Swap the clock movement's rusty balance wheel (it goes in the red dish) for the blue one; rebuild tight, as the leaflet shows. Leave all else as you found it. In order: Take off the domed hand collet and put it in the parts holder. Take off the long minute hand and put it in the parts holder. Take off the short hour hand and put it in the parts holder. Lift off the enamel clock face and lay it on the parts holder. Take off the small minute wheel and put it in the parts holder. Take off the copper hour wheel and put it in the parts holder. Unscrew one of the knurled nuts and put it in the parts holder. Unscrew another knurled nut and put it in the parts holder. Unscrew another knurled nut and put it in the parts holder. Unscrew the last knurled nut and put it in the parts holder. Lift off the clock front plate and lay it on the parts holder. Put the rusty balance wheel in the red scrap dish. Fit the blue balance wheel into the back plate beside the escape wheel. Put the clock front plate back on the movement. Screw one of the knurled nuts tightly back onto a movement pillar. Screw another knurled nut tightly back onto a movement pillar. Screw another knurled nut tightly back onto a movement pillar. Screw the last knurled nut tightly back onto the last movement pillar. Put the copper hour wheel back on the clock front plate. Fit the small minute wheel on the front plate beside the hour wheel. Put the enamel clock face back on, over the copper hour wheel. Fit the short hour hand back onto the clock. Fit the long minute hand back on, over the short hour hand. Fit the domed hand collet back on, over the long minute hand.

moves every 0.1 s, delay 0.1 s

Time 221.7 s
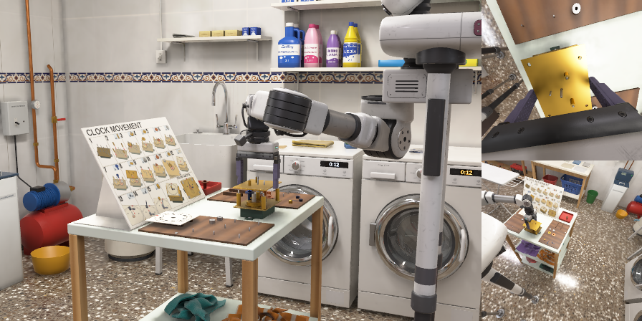C509 R514583639499600501408499540100e527522549

R500505500
R500505500
R500505500
R500505500
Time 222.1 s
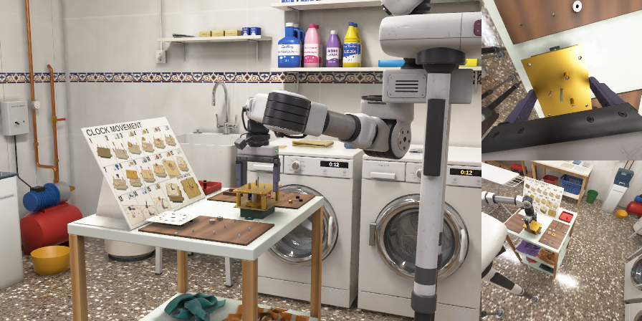C509 R514586639499600501408499540100e527523549

R500503500
hold
hold
R500500500500500500510
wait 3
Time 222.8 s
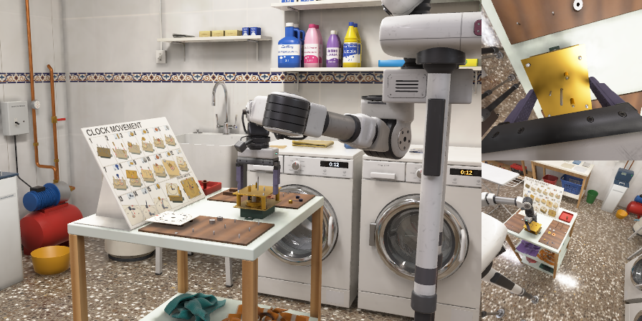C509 R514587639499600501408499540100e527523549

hold
hold
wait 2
R501495500
R501487500
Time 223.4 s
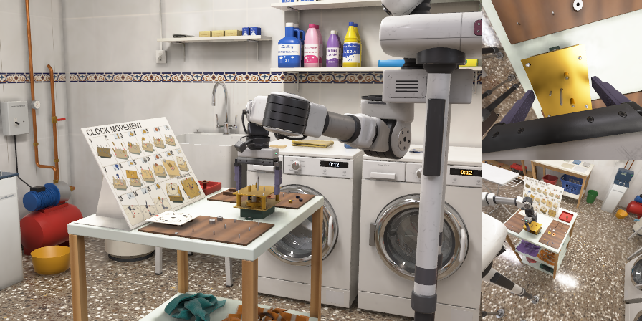C509 R514587639499600501408499540110e527523549

R500473500
R499463500
R500468501
R500480502500497499460
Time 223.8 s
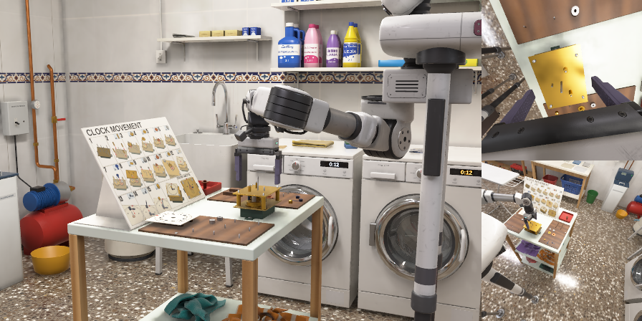C509 R515574639499600501408499540110e528517550

R499491510500489499460
R497497519500479500460
R497501532500466500460e484488530
R496504541500455500460e477498539
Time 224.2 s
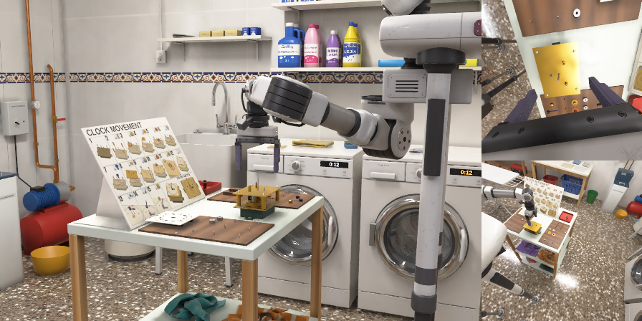C509 R514572644500600501402500521086e525513557

R495516546500450500460e475501544
R495529546500449500460
R495541546500449500467
R495547545501450501500
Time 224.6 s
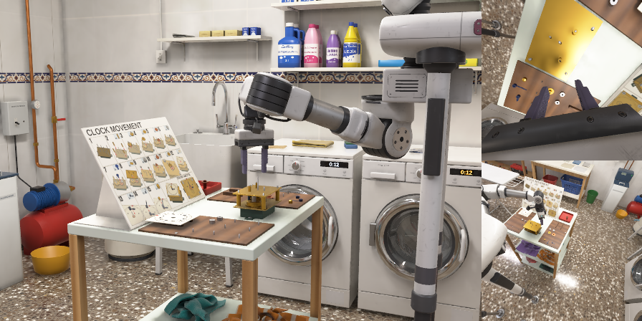C509 R512580663501600500412501453036e515513576

R495542537501458501500
R497531527501469501500
R498518515501482501500
R499510507
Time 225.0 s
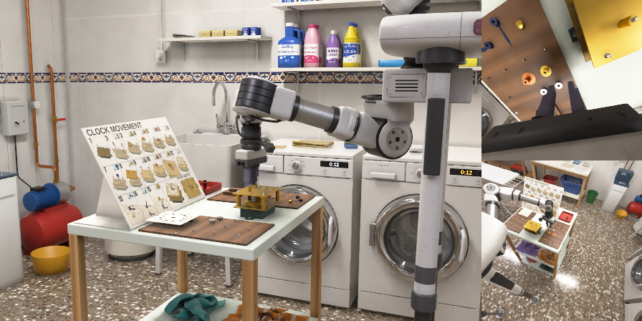C509 R510595677500600500449500414025e511516589

R499504502500498500500
R500501500
hold
hold
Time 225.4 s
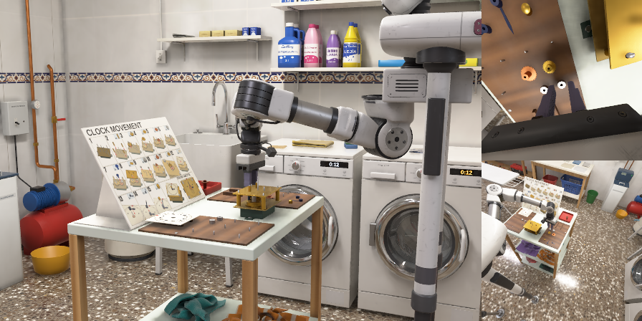C509 R510597677500600500452500412025e510517590

hold
R500505500
R501511500
R501512500
R501509500
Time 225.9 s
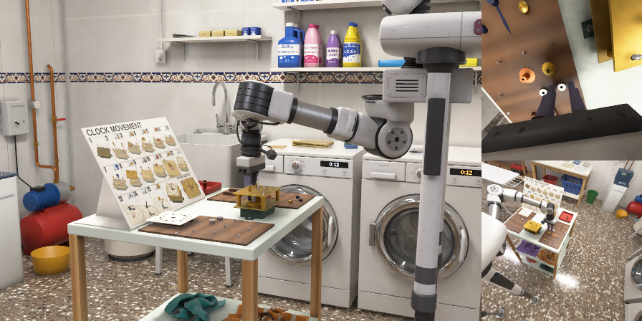C509 R510600677500600500452500412025e510518590

R500504500501500500500
hold
R500500500
R500500500500500500475
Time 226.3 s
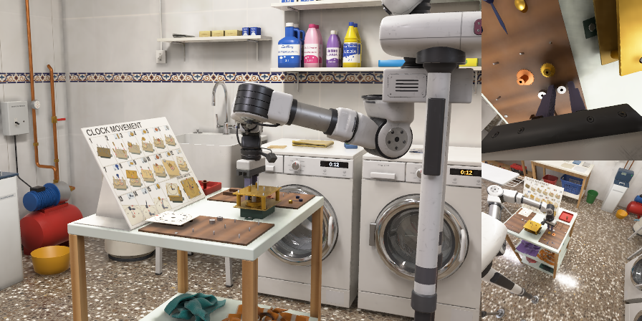C509 R510601677500600501452501412025e510519590

hold
R500500500
hold
hold
hold
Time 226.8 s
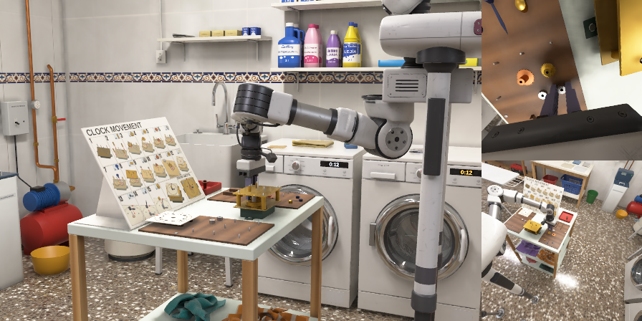C509 R510601677500600501452501412015e510519590

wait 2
R500497500500494500500
R500492500500486500500
R501484498500477500500
R504476493500470500500e506486492
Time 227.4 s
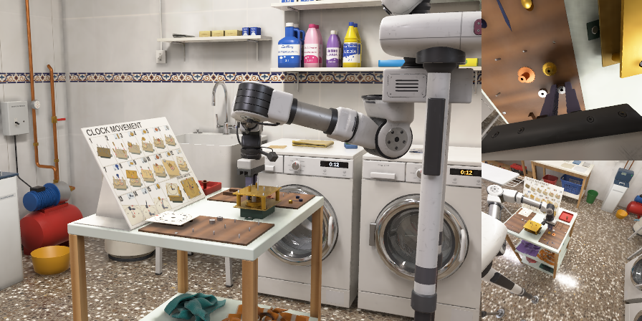C509 R510598677500600501468501405015e511516589

R511467483500466500500e508489478
R519461472500465499500e509496466
R524465462500465499500e513496459
R527476457499465499500e514500456
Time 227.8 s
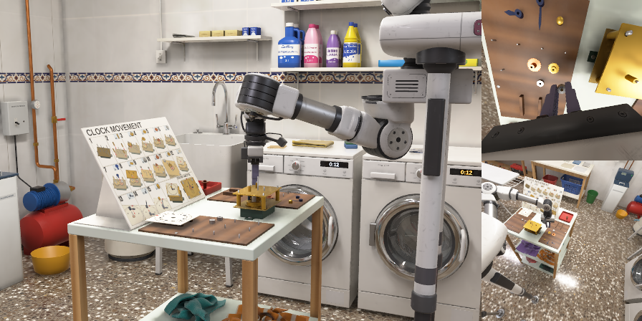C509 R516585669500600501510501401015e515513577

R527488456499465500500e516503457
R526495459499465500500e518500460
R521500467499465499500
R515501477499466499500
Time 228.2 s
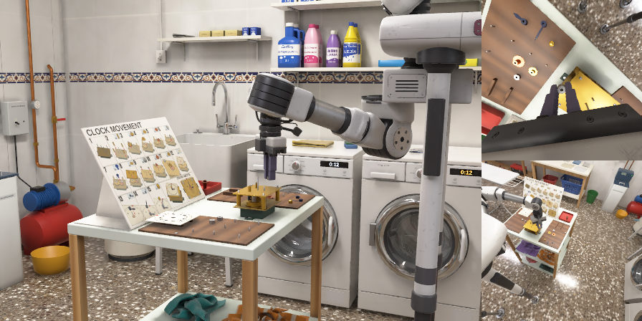C509 R526580652499600501557501418015e522512561

R508502488500473500500
R503503495500481500500
R500503499500490500500
hold
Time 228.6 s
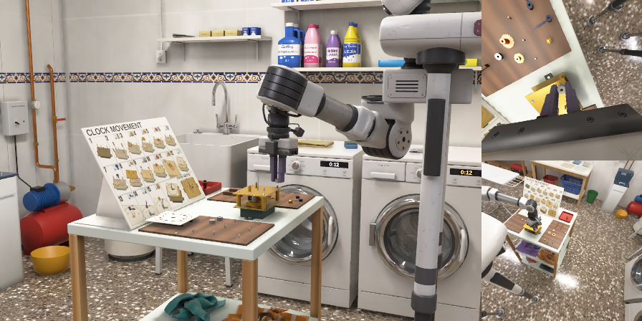C509 R529581647500600500582500442015e525509559

hold
R500500500500500500500
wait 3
R500502500
R500504499
R500505499
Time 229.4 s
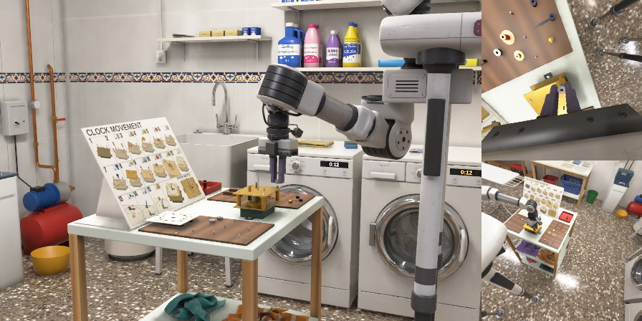C509 R529582648500600500582500443015e525509559

R500506500
R500505500
hold
R500501500
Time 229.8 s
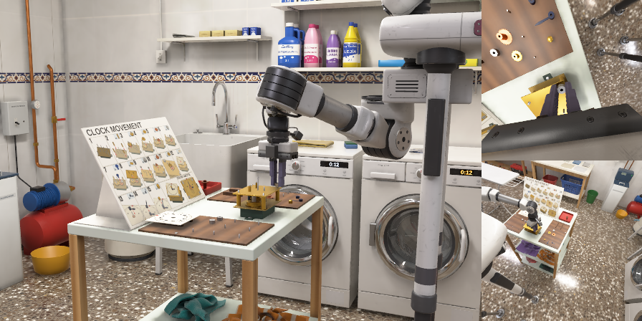C509 R529584648500600500582500443015e525510559

hold
hold
R500501500500514500500
R500501500500537500500
R500501500500554500500e493521498
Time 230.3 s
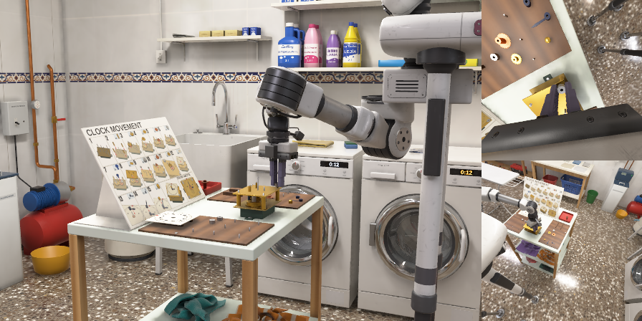C509 R529584648500600500568500426015e524512559

R500501500500560500500
R500501500500561500500
R500501500500561500500e494523499
R501501500500561500500
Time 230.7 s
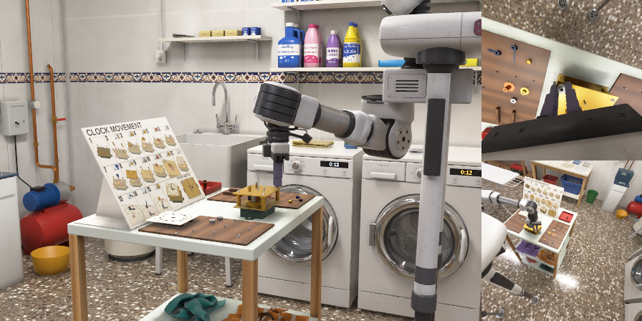C509 R529584647499600501490500401015e522520558

R501501500500561500500
R501501500500561500500
R501501500500561499500
R501501500500561499500e496521501
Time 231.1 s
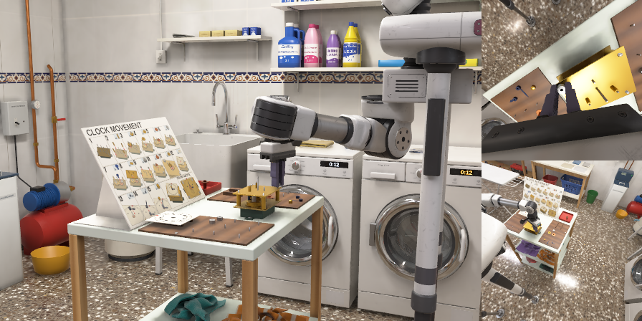C509 R529584647500600501412500452015e520528557

R501501500500561500500
R501501500500560500500
R501501500500560499500
R501501500500561499500
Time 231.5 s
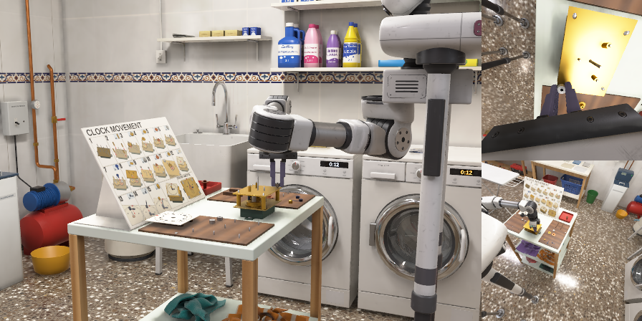C509 R529584647500600501403500523015e519535558

R501501500500561499500
R501501500500561500500e499504502
R501501500500561500500e500496502
R501501500500561500500
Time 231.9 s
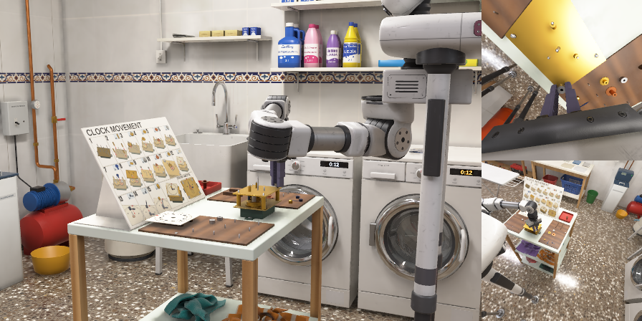C509 R529584647500600501454499589014e518537558

R501501500500561499500
R501501500500560499500e500496501
R501501500500560500500
R501501500500561500500
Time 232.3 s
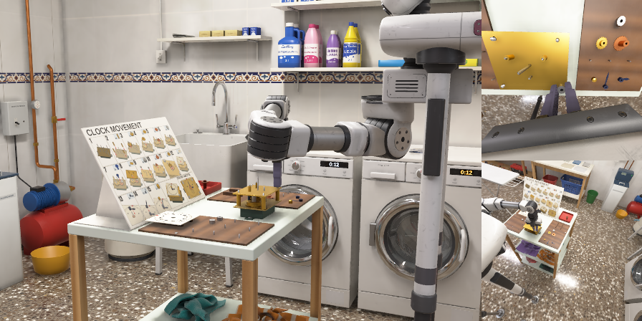C509 R529584647501600500536499593014e518537559

R501501500500561500500e500499502
R501501500500560500500e501491501
R501501500500560500510
R501501500500546499507
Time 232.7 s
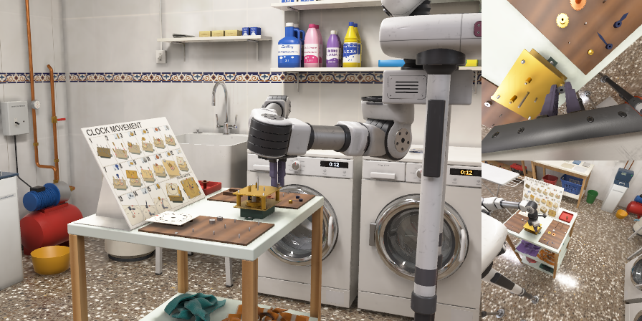C509 R529584647500600500594500534014e518536559

R501501500499523499500
R500501500499491500500
R500500500500462501500
R500500500500444501500
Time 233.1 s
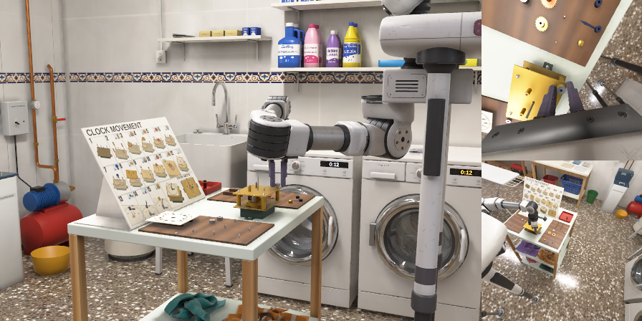C509 R529584648500600499593500537021e518536559

R500500500500438500500
R500500500500437500500
R500500500500437500500
R500500500500438500500
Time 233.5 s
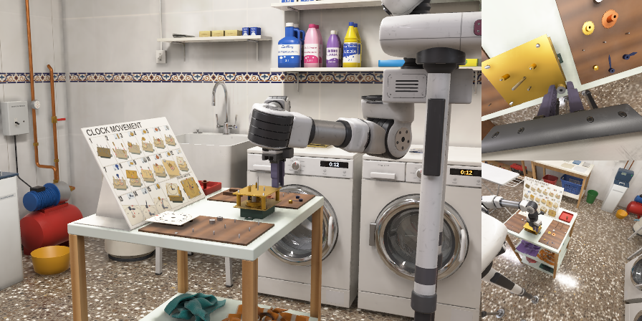C509 R530584647501600500531500595021e519530558

R500500500501438500500
R500499500500438500500
R500499500500438500500
R499500500500438500500
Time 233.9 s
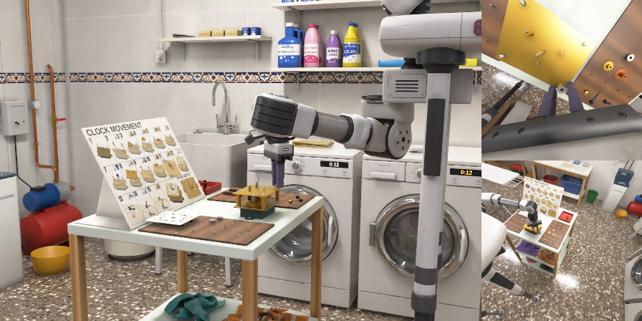C509 R530584648501600500447500585021e521522558

R499500500500438500500
R500500500500438500500
R500500500500438501500
R500500500500438501500e502493500
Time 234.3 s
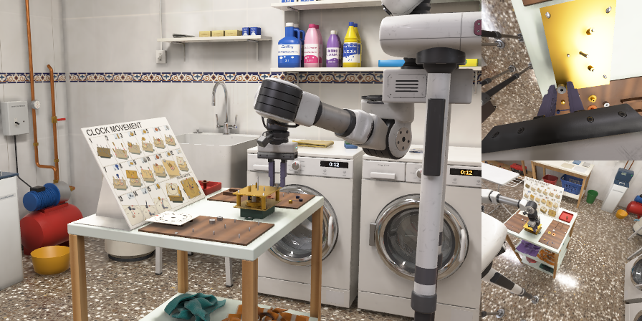C509 R529584648500600501401500513021e524514558

R500499500500438500500
R500500501501438500500e499505499
R500500500500438500500e500501500
R500500500500438500500e498505500
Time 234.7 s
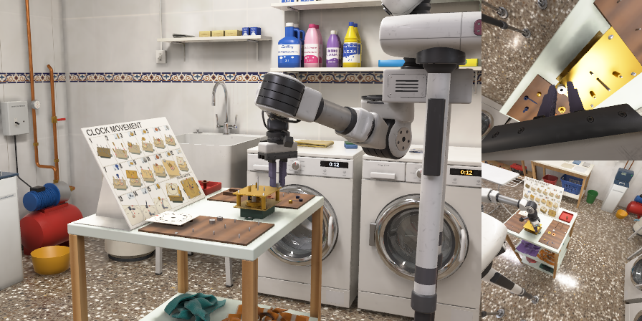C509 R529584648500600501427501432021e524514558

R499500500500437500500e499500501
R500500500500438500500e499500501
R500500500500438500500e499502501
R500500500500438500500
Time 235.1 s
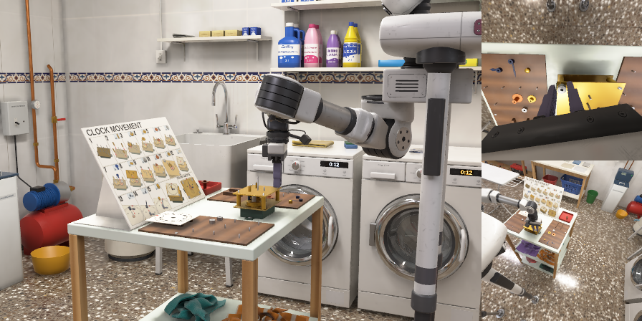C509 R529584648500600500517501401021e523514558

R500500500500438500500e499502501
R500500499500438500500e500500501
R500500500500438500479
R500500500499453500500e503487503
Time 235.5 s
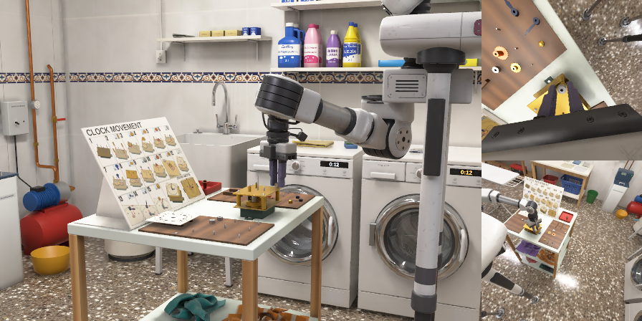C509 R529584647500600500581500441021e524512558

R500499500500476500500
R500500500
hold
hold
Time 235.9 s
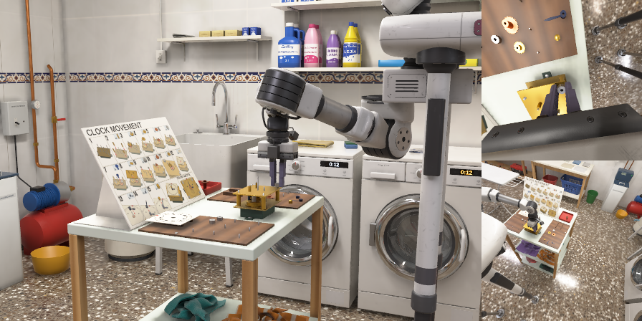C509 R529584648500600500591500459014e524511559

hold
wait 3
R499501499499525500500
R499501499499549500500
R500501499500561500500
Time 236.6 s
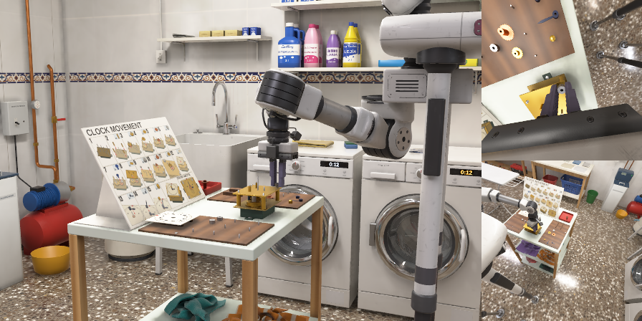C509 R529584648500600500573500432014e523514559

R500501499500562500500e494523497
R500501500500563500500
R500501500500563500500
R500501500500563500500
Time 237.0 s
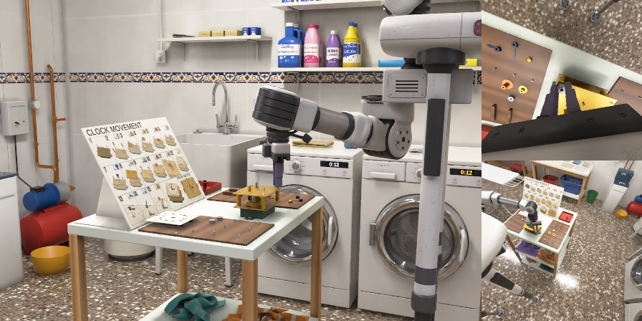C509 R529584647499600501495500400014e521522558

R500501500500563500500
R500501500500563500500e496521499
R500501500500562500500
R500501500500562499500
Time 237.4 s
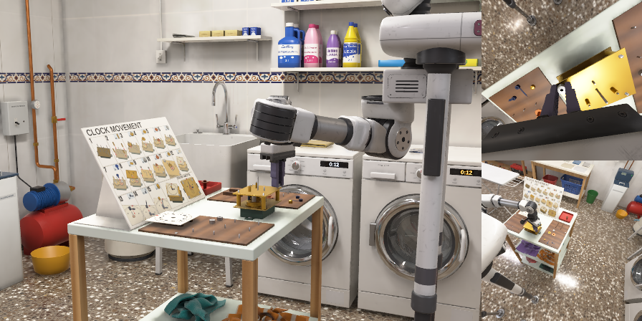C509 R529584647499600501420500441014e520530557

R500501500500563499500
R500501500500563500500
R501501500500562500500e497518501
R501501500500562500500
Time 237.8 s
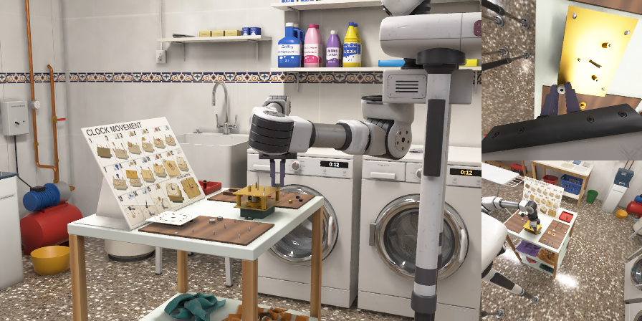C509 R529584647500600501406500535014e519536558

R501501500500562499500e498510501
R501501500500562499500e500496499
R501501500500562499500
R501501500500563499500
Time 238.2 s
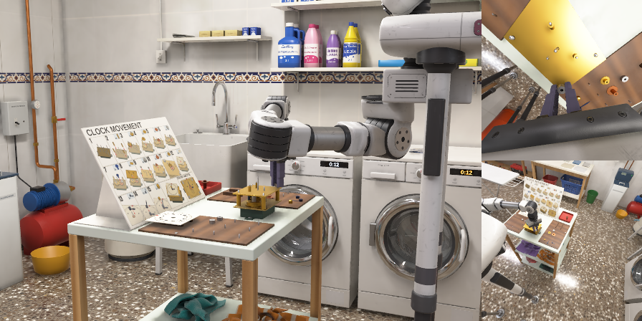C509 R529584647501600501457500590014e518538558

R501501500500563500500e500496501
R501501500500562500500
R501501499500562500500e500500501
R501501499500562499500e500500501
